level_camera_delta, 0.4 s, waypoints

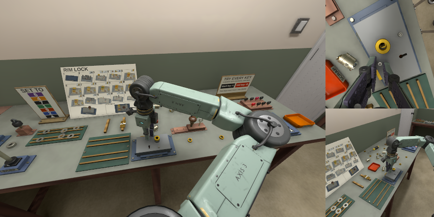R -68 435 356, 0 100 0, -29 0 -96, 14. Base. Camera 490, 0 61 79, 100 0 0

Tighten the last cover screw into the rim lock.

R502499494500389500500 B500500500
